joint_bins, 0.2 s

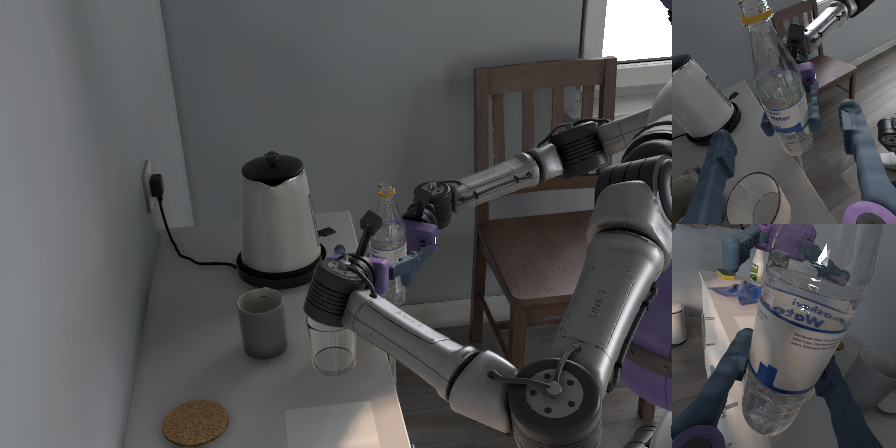R joints 60 -9 -81 57 -34 36 -91, 434 299 139, -21 97 -10, 98 21 0, 55. L joints -25 66 27 108 -43 65 107, 407 364 202, 36 -88 -30, -93 -38 0, 100. Torso joints 219. Camera -274 1236 846, 58 -67 -46, -77 -63 -6

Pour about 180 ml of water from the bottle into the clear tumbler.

128 128 128 128 128 128 128 128 128 128 128 128 128 128 128 254 128
